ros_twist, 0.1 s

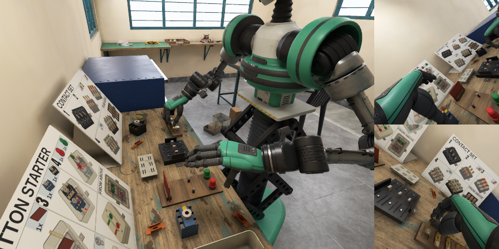R 408 -101 68, 11 2 -99, 99 -2 11, 0, tips 15 40 124, 23 53 125, 6 53 125, -10 40 62, -21 39 56. L 424 303 157, 45 -31 -84, -69 48 -54, 96, tips 15 12 123, 21 -106 124, 4 -106 125, -13 -107 122, -28 -104 102. Base. Camera 607 627 504, -30 -81 -50, -94 33 2

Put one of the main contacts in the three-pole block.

right_twist: {linear: {x: 0.109, y: 0.252, z: 0.061}, angular: {x: 0.15, y: -0.25, z: 0.00}}
right_gripper: {position: 0.000}
right_thumb: {thumb_x: 0.000, thumb_y: 0.000, thumb_z: 0.000}
right_index: {index_x: 0.000, index_y: 0.000, index_z: 0.000}
right_middle: {middle_x: 0.000, middle_y: 0.000, middle_z: 0.000}
right_ring: {ring_x: 0.001, ring_y: -0.001, ring_z: -0.013}
right_little: {little_x: -0.006, little_y: -0.001, little_z: -0.011}
left_twist: {linear: {x: 0.000, y: 0.000, z: 0.000}, angular: {x: 0.00, y: 0.00, z: 0.00}}
left_gripper: {position: 0.096}
left_thumb: {thumb_x: 0.000, thumb_y: 0.000, thumb_z: 0.000}
left_index: {index_x: 0.000, index_y: 0.000, index_z: 0.000}
left_middle: {middle_x: 0.000, middle_y: 0.000, middle_z: 0.000}
left_ring: {ring_x: 0.000, ring_y: 0.000, ring_z: 0.000}
left_little: {little_x: 0.000, little_y: 0.000, little_z: 0.000}
cmd_vel: {linear: {x: 0.000, y: 0.000}, angular: {z: 0.00}}
